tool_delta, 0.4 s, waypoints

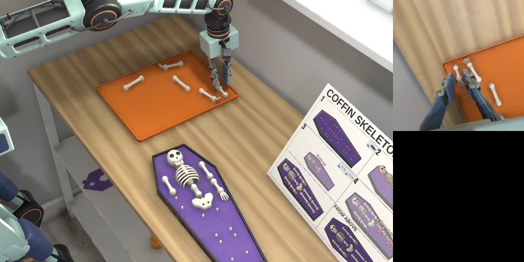R 83 1062 1269, 8 100 4, -87 9 -48, 23. Base. Camera 1930, 0 71 70, 100 -1 0

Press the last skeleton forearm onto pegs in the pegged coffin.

R490495521501500500500 B500500500
